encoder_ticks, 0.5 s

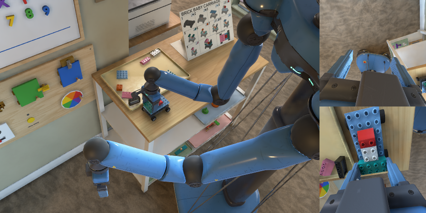R joints 17 -2 109 0 -107 133, 403 -314 80, 0 0 -100, -51 86 0, 63. L joints -11 40 75 0 -115 11, 635 111 231, 0 0 -100, 0 -100 0, 94. Torso joints 706. Base. Camera 568 489 1155, -16 -59 -79, -98 15 8
2240,2023,3289,2047,832,3556,63,1926,2502,2899,2048,743,2170,94,706,0,0,2048

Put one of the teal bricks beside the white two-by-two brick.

2247,2025,3263,2054,852,3551,53,1925,2506,2890,2047,747,2171,94,706,0,0,2048
